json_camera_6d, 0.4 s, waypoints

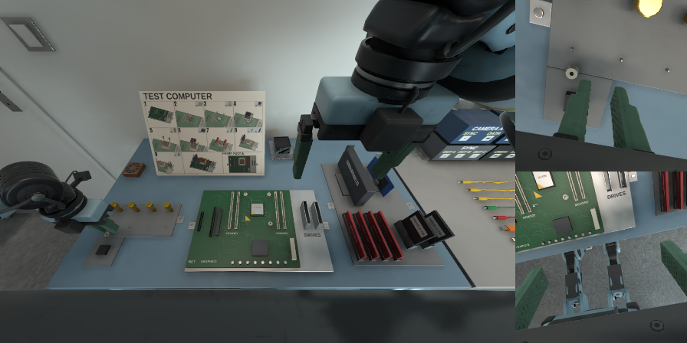R 120 -3 253, 0 64 77, 100 0 0, 110. L -418 158 480, 1 64 77, 100 -1 -1, 21. Base. Head 0 50. Camera 526, 0 -64 -77
{"right": {"position": [0.120, -0.003, 0.253], "rotation": [0.001, -0.768, 0.640, 1.000, 0.001, 0.001], "gripper": 0.110}, "left": {"position": [-0.418, 0.158, 0.480], "rotation": [0.000, -0.768, 0.640, 1.000, -0.008, -0.010], "gripper": 0.021}, "base": [0.000, 0.000, 0.000], "head": [0.000, 0.874]}

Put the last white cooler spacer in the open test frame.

{"right": {"position": [0.120, -0.003, 0.253], "rotation": [0.001, -0.768, 0.640, 1.000, 0.001, 0.000], "gripper": 0.110}, "left": {"position": [-0.451, 0.160, 0.480], "rotation": [0.000, -0.768, 0.640, 1.000, -0.006, -0.007], "gripper": 0.021}, "base": [0.000, 0.000, 0.000], "head": [0.002, 0.874]}
